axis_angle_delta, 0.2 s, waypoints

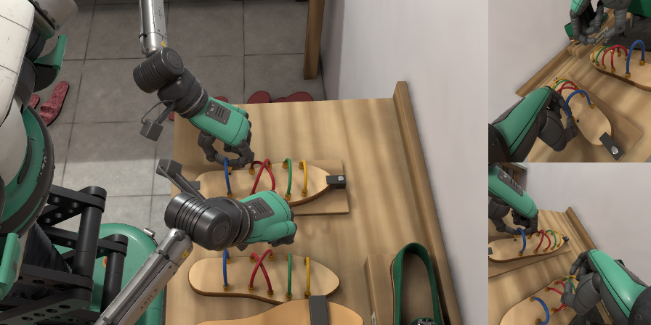R 511 -132 993, 0 -1 -100, 80 60 -1, 7, tips 17 31 107, 18 63 108, 6 43 74, -10 41 66, -22 39 60. L 459 34 935, 3 -10 -99, -97 23 -6, 0, tips 18 -37 107, 19 -53 108, 7 -45 63, -11 -43 56, -22 -42 51. Base. Camera 511 -521 1813, -3 54 -84, 100 0 -3

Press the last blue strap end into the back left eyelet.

right position: 0.0 0.0 0.0; rotation: 0.41 0.69 -0.60 0.4; gripper: 0.8; thumb: 0.0 -0.1 0.0; index: 0.0 0.0 0.0; middle: 0.0 0.0 0.0; ring: 0.0 0.0 0.0; little: 0.0 0.0 -0.1
left position: 0.1 -0.3 -0.2; rotation: -0.90 0.43 0.02 3.4; gripper: 0.0; thumb: 0.0 -0.8 -0.4; index: 0.1 0.8 -0.5; middle: 0.0 0.0 0.1; ring: 0.0 0.0 0.0; little: 0.0 0.0 0.0
base: 0.0 0.0 0.0
